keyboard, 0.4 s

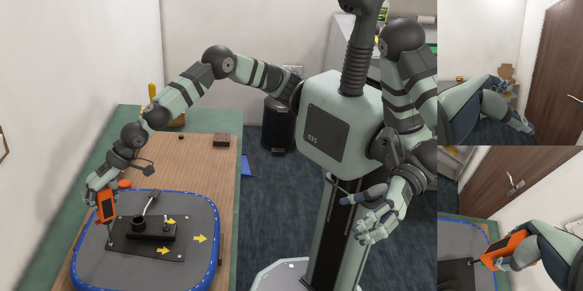R -287 744 785, -10 99 -2, -81 -9 -59, 36, tips 11 7 104, 17 56 105, 3 56 105, -11 56 102. L 245 523 531, -88 47 -7, 5 23 97, 81, tips 13 10 103, 18 -89 104, 3 -89 105, -11 -90 102. Base. Camera 992, 1 58 82, 100 -2 0

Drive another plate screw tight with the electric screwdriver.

R> f2 x15
